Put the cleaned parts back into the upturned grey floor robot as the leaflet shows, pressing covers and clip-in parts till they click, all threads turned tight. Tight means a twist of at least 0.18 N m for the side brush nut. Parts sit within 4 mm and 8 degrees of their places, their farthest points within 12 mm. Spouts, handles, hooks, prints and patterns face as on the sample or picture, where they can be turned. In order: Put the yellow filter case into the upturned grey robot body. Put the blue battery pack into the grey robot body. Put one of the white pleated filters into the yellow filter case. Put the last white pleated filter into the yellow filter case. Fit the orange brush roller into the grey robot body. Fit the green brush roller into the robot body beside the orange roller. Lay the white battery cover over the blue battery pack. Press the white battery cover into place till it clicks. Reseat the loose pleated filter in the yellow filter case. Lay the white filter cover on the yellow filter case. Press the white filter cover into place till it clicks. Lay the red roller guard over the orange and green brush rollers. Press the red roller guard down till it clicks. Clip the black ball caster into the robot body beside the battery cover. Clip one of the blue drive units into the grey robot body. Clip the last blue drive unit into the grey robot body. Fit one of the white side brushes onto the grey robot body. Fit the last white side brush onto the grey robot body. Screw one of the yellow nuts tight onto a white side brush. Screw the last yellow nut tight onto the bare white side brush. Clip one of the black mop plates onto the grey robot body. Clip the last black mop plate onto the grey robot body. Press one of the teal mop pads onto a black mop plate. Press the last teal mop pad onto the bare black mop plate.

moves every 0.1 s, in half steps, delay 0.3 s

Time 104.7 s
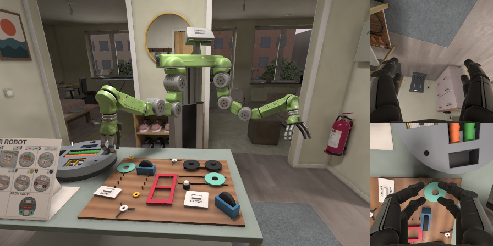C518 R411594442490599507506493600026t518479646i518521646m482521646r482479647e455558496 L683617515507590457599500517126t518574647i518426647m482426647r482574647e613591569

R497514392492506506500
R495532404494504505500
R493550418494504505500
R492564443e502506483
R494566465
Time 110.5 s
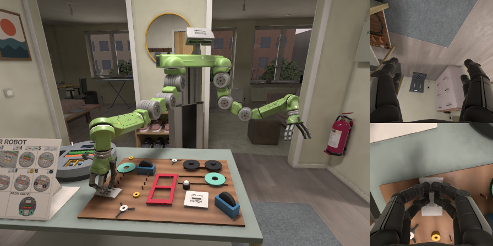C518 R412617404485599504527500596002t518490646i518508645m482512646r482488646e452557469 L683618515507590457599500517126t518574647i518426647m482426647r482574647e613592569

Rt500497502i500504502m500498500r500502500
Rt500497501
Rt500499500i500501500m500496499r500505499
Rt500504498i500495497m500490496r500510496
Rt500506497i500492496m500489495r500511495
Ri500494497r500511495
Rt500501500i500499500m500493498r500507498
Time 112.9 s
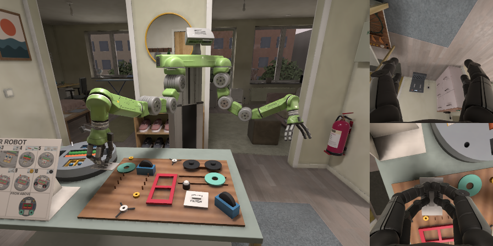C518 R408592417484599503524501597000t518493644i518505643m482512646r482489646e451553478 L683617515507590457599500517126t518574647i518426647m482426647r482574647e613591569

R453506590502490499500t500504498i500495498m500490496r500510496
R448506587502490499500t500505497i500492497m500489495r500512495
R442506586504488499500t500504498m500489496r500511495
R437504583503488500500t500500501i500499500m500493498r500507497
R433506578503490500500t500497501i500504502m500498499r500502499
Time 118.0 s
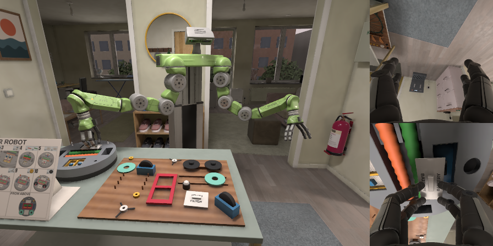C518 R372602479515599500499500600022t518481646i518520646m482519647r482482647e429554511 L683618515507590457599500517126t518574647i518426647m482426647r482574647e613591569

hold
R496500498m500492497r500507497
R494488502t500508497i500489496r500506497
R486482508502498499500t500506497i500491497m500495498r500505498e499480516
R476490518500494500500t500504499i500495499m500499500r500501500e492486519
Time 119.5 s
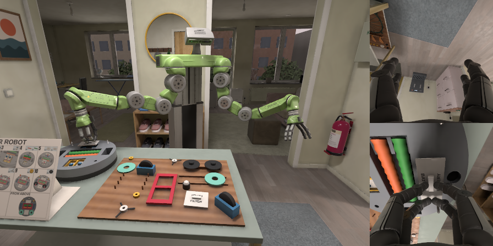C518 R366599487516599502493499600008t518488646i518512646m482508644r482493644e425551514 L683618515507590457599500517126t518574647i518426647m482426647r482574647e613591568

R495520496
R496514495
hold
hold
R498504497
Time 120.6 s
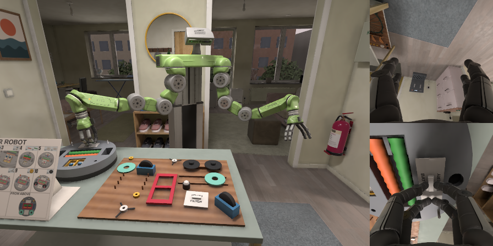C518 R366603487515599501493500600008t518488646i518512646m482508644r482493644e425555514 L683617515507590457599500517126t518574647i518426647m482426647r482574647e613591568

R498540497t500505498i500492497m500496499r500504499
R498546497t500506498i500490497m500495498r500505498
R498546497t500507498i500489496m500494497r500506497
R496542498t500507498i500488497m500493497r500507497
R496530498i500488496
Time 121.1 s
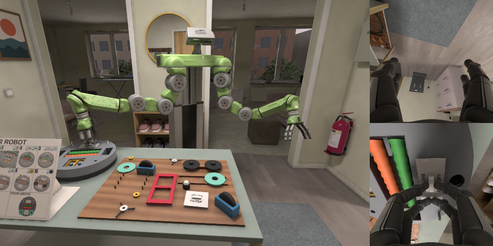C518 R366604486512599500493501600008t518488645i518512645m482507645r482493645e425557514 L684618516507590457599500517126t518574647i518426647m482426647r482574647e613591568

R498516497
R498502497
R498492497
R499490498
Rt501507497i500488496m500493497r500507497
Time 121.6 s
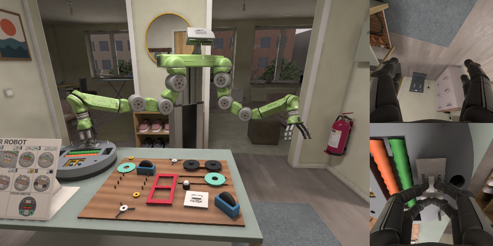C518 R366604486513599500493500600007t518489645i518512645m482506644r482494644e425557514 L683618515507590457599500517126t518574647i518426647m482426647r482574647e613591568

Rt501502499i500494498m500495498r500505498
Rt500501500i500496499m500496499r500504499
Rm500497499r500503499
Rt500502500i500496499m500495498r500505498
R495506496t500496502i500504502m500502501r500498501
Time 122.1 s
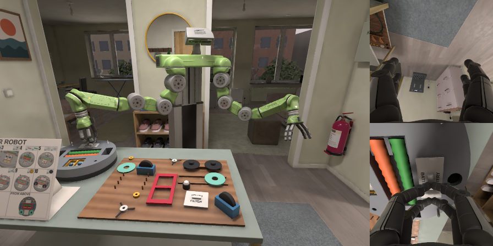C518 R366602487514599501493500600000t519493644i518506644m482506644r482494644e425554514 L683617515507590457599500517126t518574647i518426647m482426647r482574647e613591568

Rt500500501i500499500m500497499r500503499
Rt500497502i500505503m500504502r500496502
Rt500499501i500506503
hold
R495508496i500507503
R495502484500500500500t500505500i500500502m500495500r500505500
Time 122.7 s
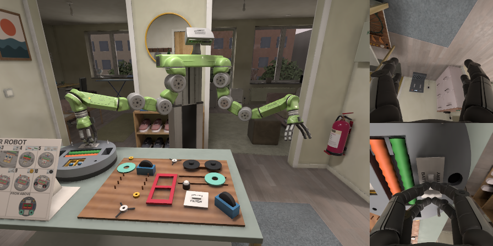C518 R366602487515599501493500600000t518490646i518506644m482508646r482492646e425554514 L683617515507590457599500517126t518574647i518426647m482426647r482574647e613591568

R495492464500500503500i500499502m500495500r500505500
R496490438500500507500t500505500i500496501m500495500r500505500
R496498418500500510500t500504499i500494498m500494498r500506498
R496508408498500511500t500514493i500479489m500479489r500521489
R495510406497500512500t500510495i500486493m500486493r500514493
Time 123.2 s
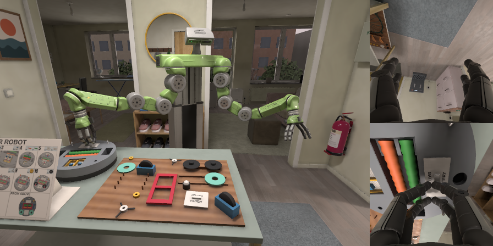C518 R366600482513599501493500600000t518494647i518508647m482507647r482493647e425553512 L683617515507590457599500517126t518574647i518426647m482426647r482574647e613591568

R495510406498500514500t500504499i500494498m500494498r500506498
R495510406500500513500t500503499i500495498m500495498r500505498
R493512408498500511500t500503498m500495498r500505498
R493516410497500512500t500503498i500495498m500495498r500504498
R493524430497500510500i500495497m500495497r500505497
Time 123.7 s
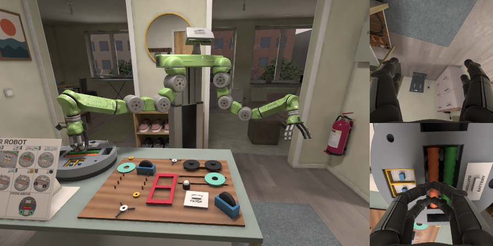C518 R365601458502600501492499600000t518495647i518507647m482506647r482494647e425555500 L683617515507590457599500517126t518574647i518426647m482426647r482574647e613591568

R493534460499500506500
R491536482
R491530492498500501500r500505498
R490524493r500504498
R488530494m500495498
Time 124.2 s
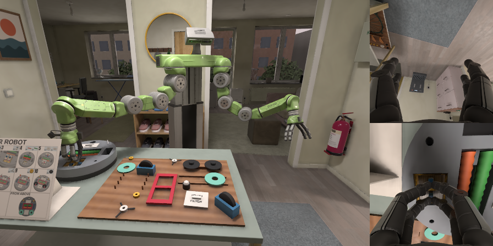C518 R365606442495600500493499600000t518494647i518507646m482506646r482494646e425554489 L683618515507590457599500517126t518574647i518426647m482426647r482574647e613591569

R491530494
R491530494t500503498i500496498m500496499
R491522494
R492506493r500503499
R494490495m500497499
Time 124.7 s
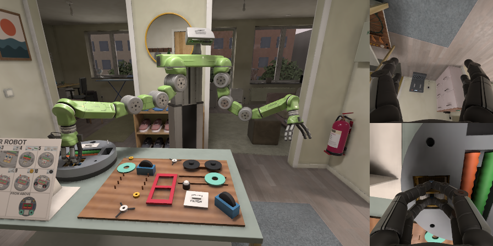C518 R364607442495600499492501600000t518494647i518507646m482506645r482494645e424554489 L684618516507590457599500517126t518574647i518426647m482426647r482574647e613591569

R495476494t500502499
R496466495
R499466496
R496478495
hold
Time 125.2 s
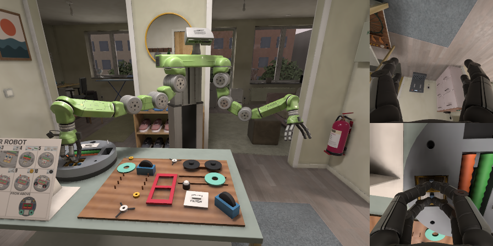C518 R364603442495600499492500600000t518494646i518507646m482507646r482494646e424553489 L683617515507590457599500517126t518574647i518426647m482426647r482574647e613591568

hold
hold
R495504494
R510496490t500501499i500498499m500498499r500501499
R538482484t500493500i500506500m500506500r500493500
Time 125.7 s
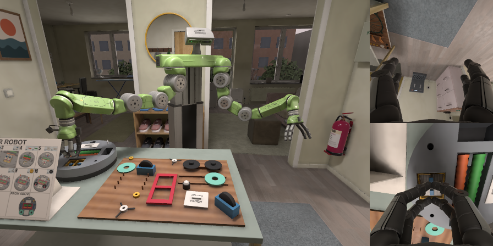C518 R364599442495600499492500600000t518494646i518507646m482507646r482494646e424550489 L683617515507590457599500517126t518574647i518426647m482426647r482574647e613591569

R565480476502502499500t500485500i500514501m500514501r500485501
R583488470501506494500t500484501i500515501m500516501r500484501
R593498467500506493500t500490501r500489501
R598504467501506494500t500497500i500505500m500505500
R599506465502506493500r500499500e562494509 Le503500508
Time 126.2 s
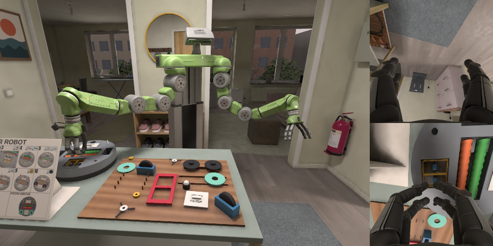C518 R375595439495600499494500600015t518484646i518515647m482515646r482485646e430553489 L683617515507590457599500517126t518574647i518426647m482426647r482574647e613591569

R599506465502506493500e560484510 Le503502508
R599506465501506494500i500499500m500499500
R598506464501504494500r500501500
R598504461501504494500e553488508 Le505500506
R597506462502506493500t500501500m500499500
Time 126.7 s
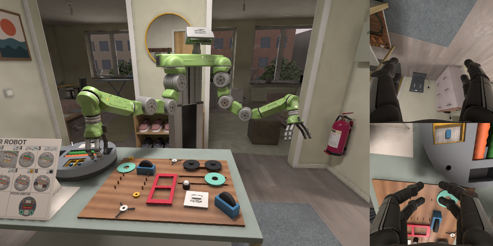C518 R403594432500600499499501600028t518478646i518522647m482522646r482478646e444555489 L683618515507590457599500517126t518574647i518426647m482426647r482574647e613591568

R596506461501506494500r500501500
R597506459501504494500e547492502 Le505500506
R597506459501504494500e544490499
R596506458501506494500e543494498
R595504456499506496500e542492496
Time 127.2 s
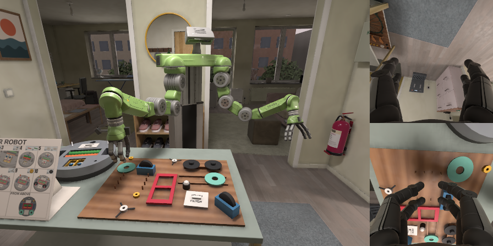C518 R430594423503600499504501600026t518479646i518521647m482521646r482479646e457556487 L683618515507590457599500517126t518574647i518426647m482426647r482574647e613592568

R594504455499504496500e544490495
R595506453498504494500e541492492
R594506452498504494500e541498484 Le505498506
R593504450499506496500e542492483
R593504447499506496500e541486482
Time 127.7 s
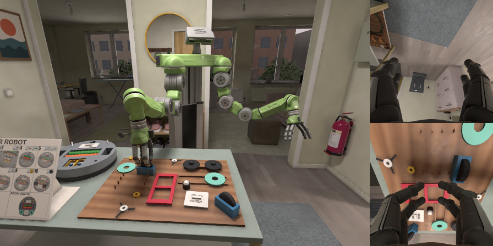C518 R457594413507600499509500600026t518479646i518521647m482521646r482479646e468555483 L683618515507590457599500517126t518574647i518426647m482426647r482574647e613592568

R593506447498504494500
R593506447498504494500
R590506447499506496500
R590508447498506494500
R584520449498506494500
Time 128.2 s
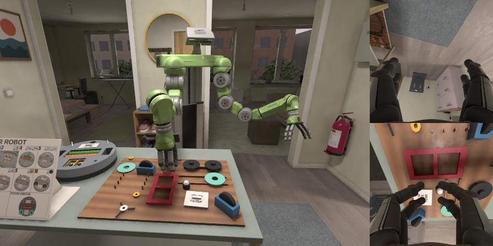C518 R483594401511599498513500599026t518479646i518521647m482521646r482479646e478554474 L683618515507590457599500517126t518574647i518426647m482426647r482574647e613592568

R574540452
R556558461498502497500
R531568474
R512558483
R502532489
